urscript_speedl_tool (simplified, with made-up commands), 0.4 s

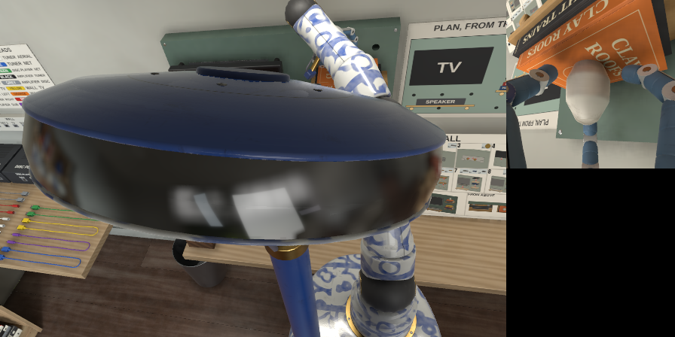R 149 574 888, 43 81 40, -31 -29 91, 78, tips 0 -48 147, 40 22 146, -41 23 147. Base. Camera 1186, -13 73 67, 98 18 0

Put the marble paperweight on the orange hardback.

speedl(in_tool([0.066, -0.062, -0.140, -0.17, -0.30, -0.01]), a=5)
rq_move(112)
set_thumb([0.000, 0.000, 0.000])
set_index([0.000, 0.000, 0.000])
set_middle([0.002, -0.001, 0.000])
set_base([0.000, 0.000, 0.000])
